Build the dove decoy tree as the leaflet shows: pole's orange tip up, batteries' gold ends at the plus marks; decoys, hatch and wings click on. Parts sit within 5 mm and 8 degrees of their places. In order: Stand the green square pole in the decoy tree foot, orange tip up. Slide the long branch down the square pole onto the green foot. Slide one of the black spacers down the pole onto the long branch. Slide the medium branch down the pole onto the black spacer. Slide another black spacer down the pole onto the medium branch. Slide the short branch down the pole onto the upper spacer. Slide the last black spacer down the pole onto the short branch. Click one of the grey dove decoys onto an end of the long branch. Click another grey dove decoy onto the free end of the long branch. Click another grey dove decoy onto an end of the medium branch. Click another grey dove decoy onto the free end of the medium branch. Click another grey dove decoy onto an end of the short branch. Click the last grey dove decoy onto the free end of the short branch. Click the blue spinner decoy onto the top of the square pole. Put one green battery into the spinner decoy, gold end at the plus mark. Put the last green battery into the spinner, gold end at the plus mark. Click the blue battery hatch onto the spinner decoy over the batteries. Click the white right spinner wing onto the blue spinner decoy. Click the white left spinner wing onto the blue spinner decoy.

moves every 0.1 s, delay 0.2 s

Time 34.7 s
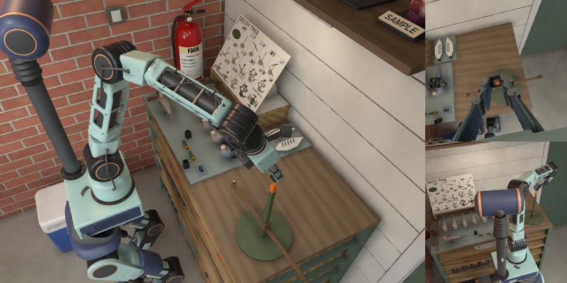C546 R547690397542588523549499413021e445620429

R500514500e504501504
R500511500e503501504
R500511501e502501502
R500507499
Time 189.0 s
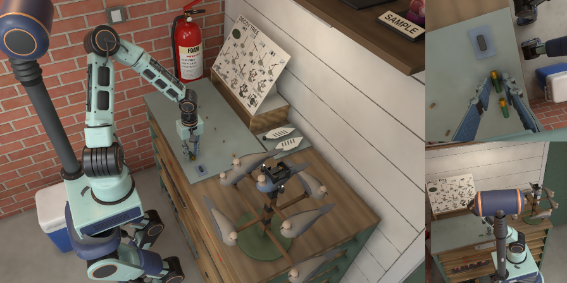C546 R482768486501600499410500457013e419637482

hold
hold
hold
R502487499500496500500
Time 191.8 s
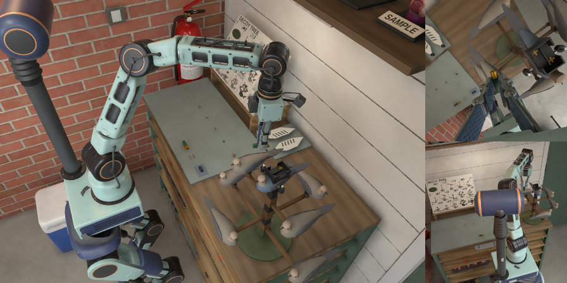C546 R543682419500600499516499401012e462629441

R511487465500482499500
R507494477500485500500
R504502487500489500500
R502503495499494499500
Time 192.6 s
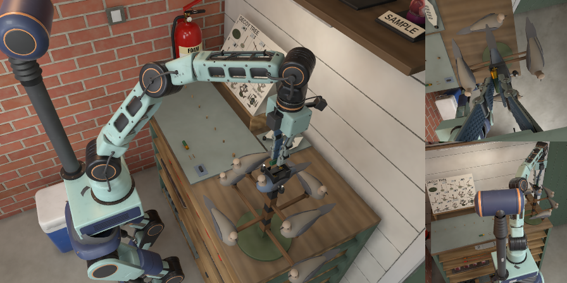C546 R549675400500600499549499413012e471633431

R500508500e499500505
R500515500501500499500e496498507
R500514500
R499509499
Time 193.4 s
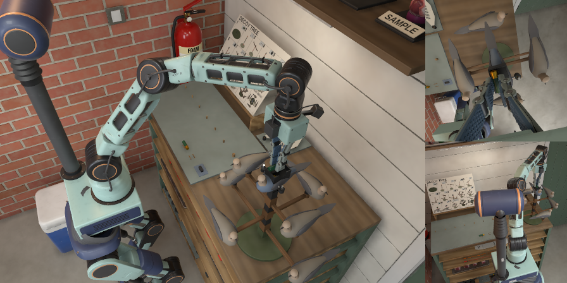C546 R549681400501600500549499413013e470632433

hold
hold
hold
R500496500501500498500
R500492500502500496500
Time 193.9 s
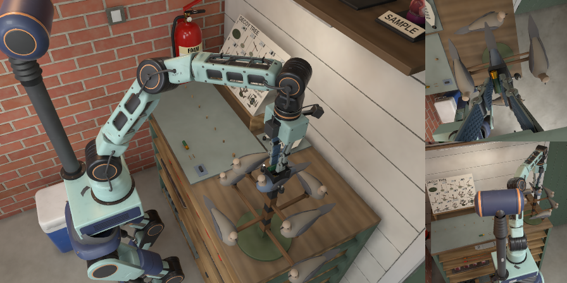C546 R549681400501600500549499413018e469632433

R500492500504500493500
R501495501506500490500
R501496501507500488500
R501496501506500488500
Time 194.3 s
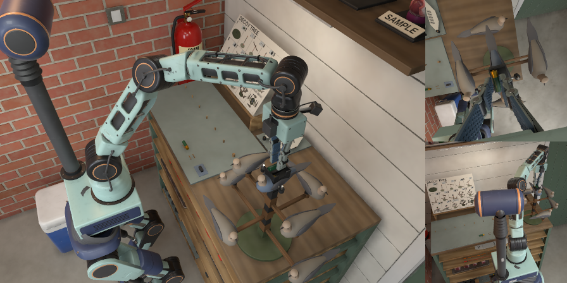C546 R549678400509599505549499413018e463628432

R501497501505500491500
R500498500504500493500
R500499500
hold
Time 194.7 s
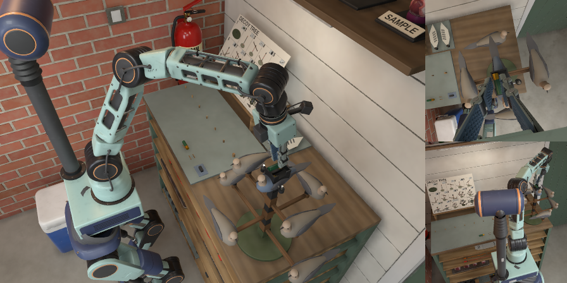C546 R549677400525596513549500413018e454623430

hold
R501500500500500500490
hold
R500500500
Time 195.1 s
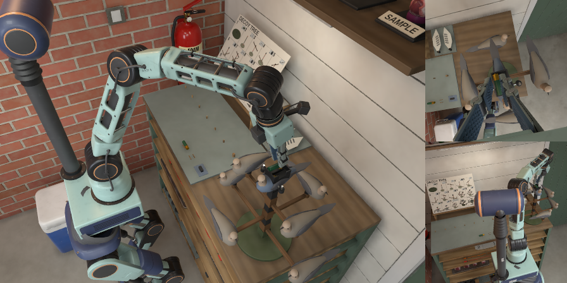C546 R549677400527595514549499413018e453623430

hold
hold
hold
hold
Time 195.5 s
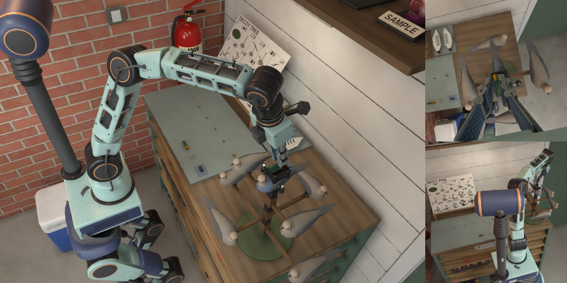C546 R549677400527595514549499413005e453623430

hold
R500503500
R500510500
R500515500
R500515500
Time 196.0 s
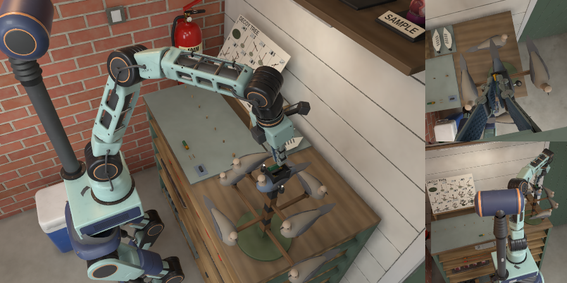C546 R549678400527595514549499413005e453623430

R500517500
R500518500
R500518500
hold
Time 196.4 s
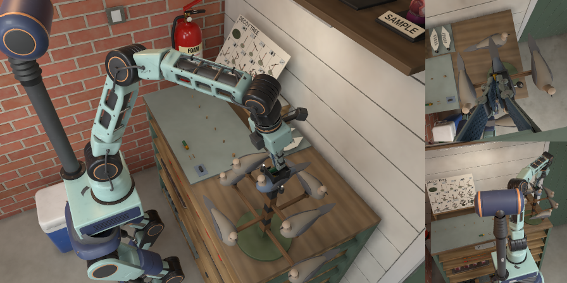C546 R549682400528595515549499413004e452622430

R502519500
hold
hold
R502506500
R502493501500499503500
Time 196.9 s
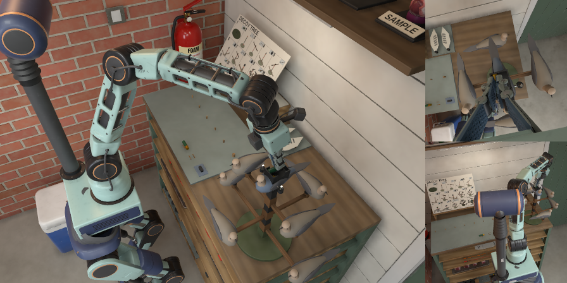C546 R549682400529595514549498413004e452622430

R501481503500497501500
R497475507500494501525
R494483518499489502500e501500504
R492496531498486502500e494498508
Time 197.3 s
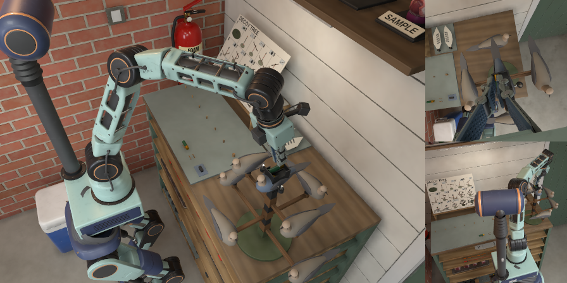C546 R549675402525596516553500415005e454623429

R486507542498484502500e485495509
R482514545498483503500e480493507
R481520546497483503500e478492505
R480523544497485502500e478493503
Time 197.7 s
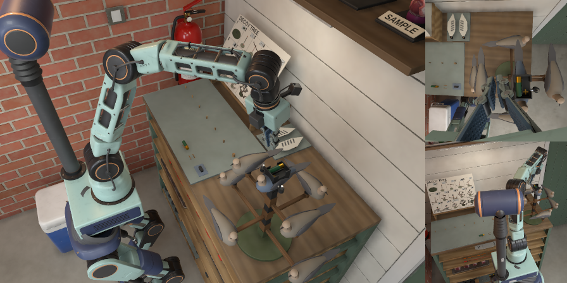C546 R543677418518597518572500430008e448621433

R478524543498486502500
R477525542498486502500
R477525541498486502500
R476526540498487502500
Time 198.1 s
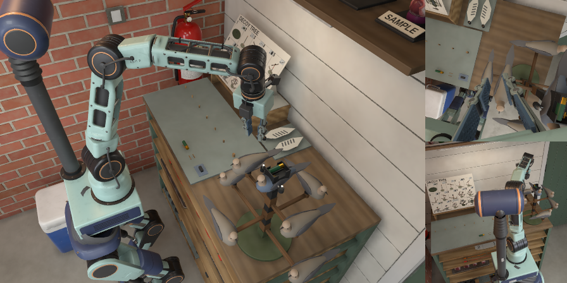C546 R534688438511598517586499448030e439618433

R475528538498487501500
R474528537498487501500
R473528537498487501500
R473530537498487501500
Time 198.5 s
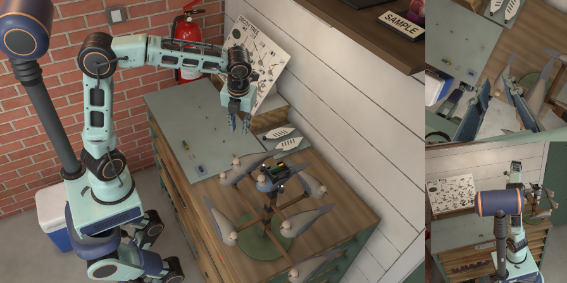C546 R523700455506599515594499467029e433617432

R473529534498488501500
R472529533498488501500
R471530533498487501500
R471530532497487500500
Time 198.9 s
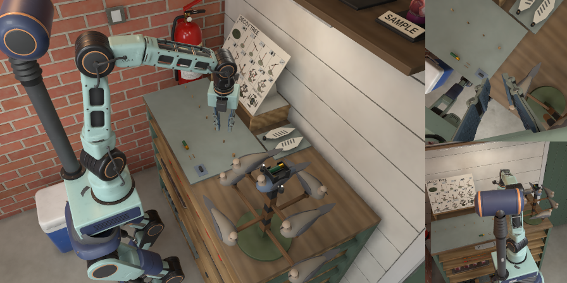C546 R511713471502599512599500486029e431617433

R470532531497487500500
R470532530498488500500
R470533528498488500500
R468534527498487500500
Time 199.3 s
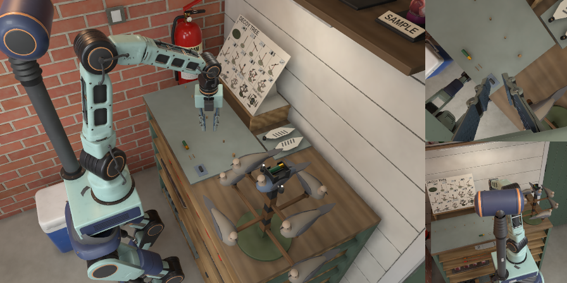C546 R498727485500600507600499506029e431618438

R468534526498487500500e500505522
R469535525498487500500
R471537522498487500500
R472538519498486499500
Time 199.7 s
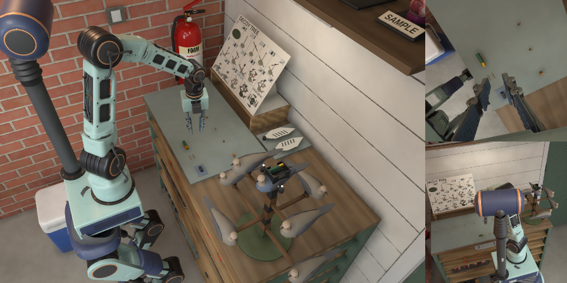C546 R484742496499600503597500525029e431620448

R480532513498488499500
R487526508499490500500
R495515504500495500500
hold
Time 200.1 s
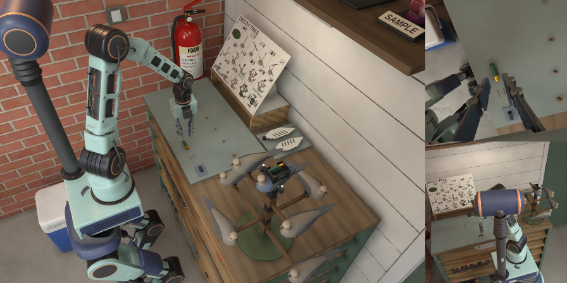C546 R475757503500600500590500543029e433624458

hold
R500499499
R500501500
R500511500500499500500
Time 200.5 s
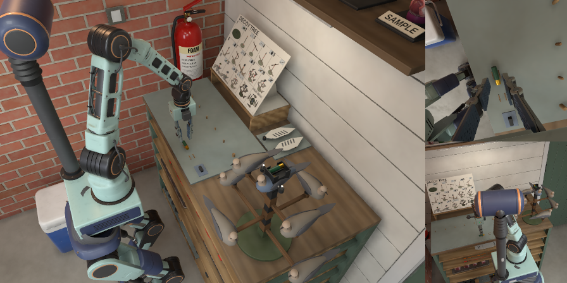C546 R474758503500600500590500544029e433624459

R500521500
R500523500
R500519499
R499511499
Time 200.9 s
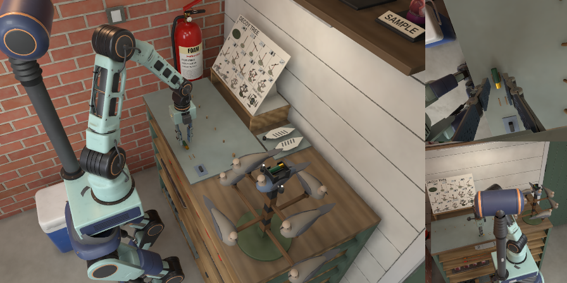C546 R474765503500600500589500545029e436627463

hold
R500500500
R500500500500500500471
hold
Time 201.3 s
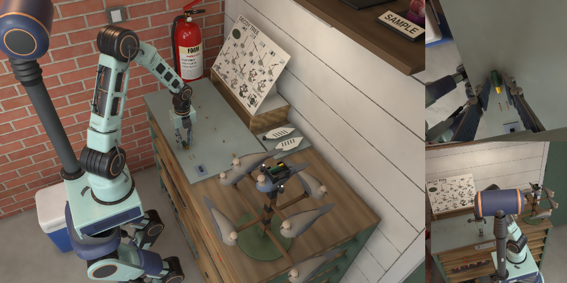C546 R474768503500600500589500545029e437628465

hold
hold
hold
hold
